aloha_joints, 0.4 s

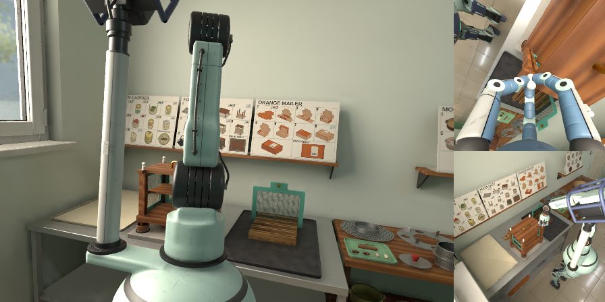R joints -20 0 120 -5 52 17, 359 119 308, 7 -1 -100, 99 9 6, 6, tips 0 -9 145, 12 7 146, -9 6 146. Torso joints 307. Base. Camera -624 -227 533, 96 25 -14, 26 -96 5
[-0.347, -0.003, 2.093, -0.079, 0.905, 0.303, 0.05, 0.000, -0.009, 0.145, 0.012, 0.007, 0.146, -0.009, 0.006, 0.146, 0.307, 0.000, 0.000, 0.000]

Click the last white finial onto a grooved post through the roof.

[-0.349, -0.004, 2.095, -0.081, 0.903, 0.307, 0.06, 0.000, -0.010, 0.145, 0.013, 0.008, 0.146, -0.010, 0.007, 0.146, 0.307, 0.000, 0.000, 0.000]
